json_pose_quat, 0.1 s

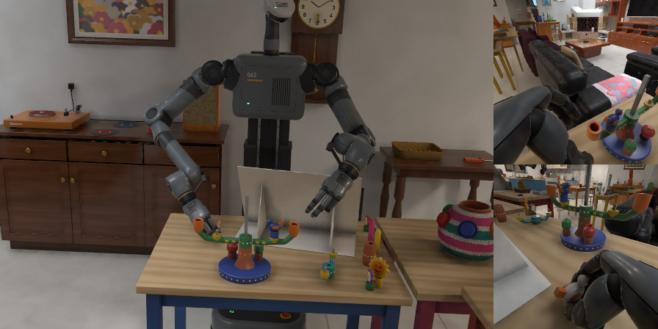R 470 -155 30, -17 52 -84, 95 32 0, 19, tips 16 31 122, 25 67 124, 6 65 124, -13 42 57. L 659 170 216, -10 -55 -83, -99 17 1, 55, tips 17 -11 124, 27 -82 125, 6 -83 124, -13 -40 67. Base. Camera 2115 69 754, -96 -7 -28, -8 100 3
{"right": {"position": [0.470, -0.155, 0.030], "rotation": [0.229, -0.558, -0.780, -0.167], "gripper": 0.019, "thumb": [0.016, 0.031, 0.122], "index": [0.025, 0.067, 0.124], "middle": [0.006, 0.065, 0.124], "ring": [-0.013, 0.042, 0.057]}, "left": {"position": [0.659, 0.170, 0.216], "rotation": [0.230, 0.618, -0.728, 0.186], "gripper": 0.055, "thumb": [0.017, -0.011, 0.124], "index": [0.027, -0.082, 0.125], "middle": [0.006, -0.083, 0.124], "ring": [-0.013, -0.040, 0.067]}, "base": [0.000, 0.000, 0.000]}

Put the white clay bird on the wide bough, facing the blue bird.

{"right": {"position": [0.468, -0.156, 0.051], "rotation": [0.237, -0.515, -0.809, -0.154], "gripper": 0.004, "thumb": [0.020, 0.057, 0.112], "index": [0.024, 0.052, 0.120], "middle": [0.006, 0.051, 0.118]}, "left": {"position": [0.658, 0.170, 0.216], "gripper": 0.054}}
